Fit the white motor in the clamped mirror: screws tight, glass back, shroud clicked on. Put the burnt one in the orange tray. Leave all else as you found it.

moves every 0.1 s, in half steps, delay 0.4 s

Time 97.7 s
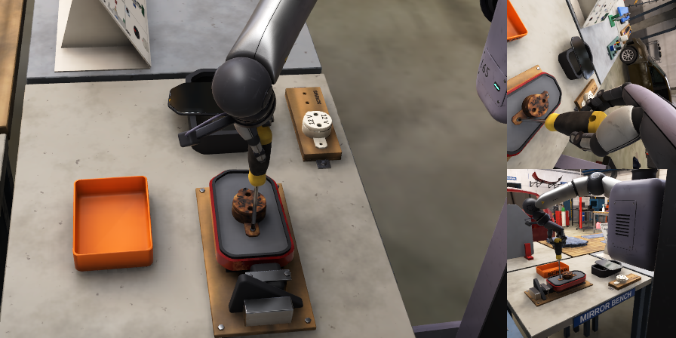C542 R510685473531595507476500597026t513517604i521555605m506556604r492536546e538618508

R513504498500344500500
R513504498502344501500
R513504501502344501500
R514502504502352501500
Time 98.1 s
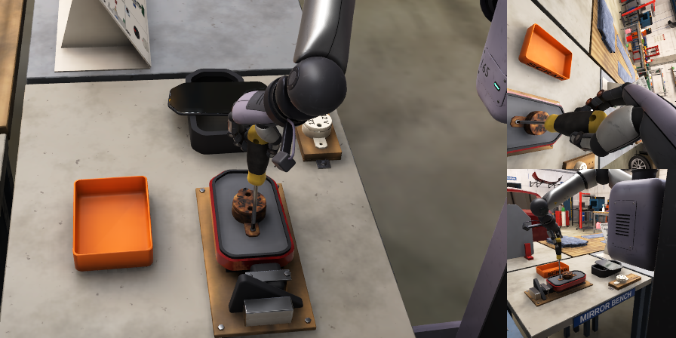C542 R510685472513595529410499543026t513517604i521555605m506556605r492536546e541607514

R512492503500394500500
R508482502500448500500
R500482496500526500500
R494486494500590500500
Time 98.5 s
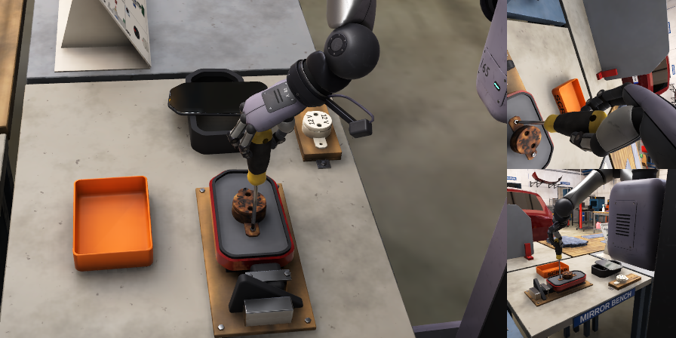C542 R511685472485595529410499457026t513517604i521555605m506556605r492536546e543601532

R494494491500632500500
R494496494500650500500
R494498499499654502500
R496498502501654503500
